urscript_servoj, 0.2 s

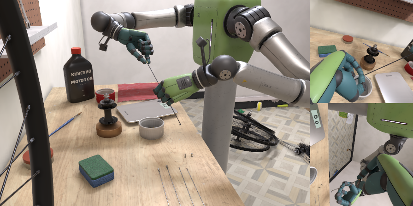R joints 85 9 -81 73 -36 82 30, 438 162 245, -12 83 -54, -98 -18 -5, 0, tips 15 38 125, 16 54 126, 7 43 71, -10 41 64, -22 40 57. L joints -21 55 25 128 83 -52 41, 426 285 159, 11 -76 -64, -99 -14 -1, 0, tips 18 -39 106, 19 -51 108, 7 -44 68, -10 -42 60, -22 -40 54. Camera 743 1043 469, -33 -86 -38, -93 36 0
servoj([1.4904, 0.1507, -1.4185, 1.2707, -0.6260, 1.4314, 0.5274]) # right
rq_move(255) # right
set_thumb([0.015, 0.038, 0.125]) # right
set_index([0.016, 0.054, 0.126]) # right
set_middle([0.007, 0.043, 0.071]) # right
set_ring([-0.010, 0.041, 0.064]) # right
set_little([-0.022, 0.040, 0.057]) # right
servoj([-0.3687, 0.9574, 0.4341, 2.2376, 1.4448, -0.9139, 0.7169]) # left
rq_move(255) # left
set_thumb([0.018, -0.039, 0.106]) # left
set_index([0.019, -0.051, 0.108]) # left
set_middle([0.007, -0.044, 0.068]) # left
set_ring([-0.010, -0.042, 0.060]) # left
set_little([-0.022, -0.040, 0.054]) # left

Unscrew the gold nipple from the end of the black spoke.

servoj([1.5760, 0.1213, -1.4281, 1.3262, -0.8454, 1.4908, 0.2308]) # right
rq_move(254) # right
set_thumb([0.016, 0.041, 0.124]) # right
set_index([0.016, 0.052, 0.126]) # right
set_little([-0.021, 0.040, 0.057]) # right
set_thumb([0.019, -0.041, 0.105]) # left
set_index([0.020, -0.049, 0.107]) # left
set_little([-0.021, -0.040, 0.054]) # left
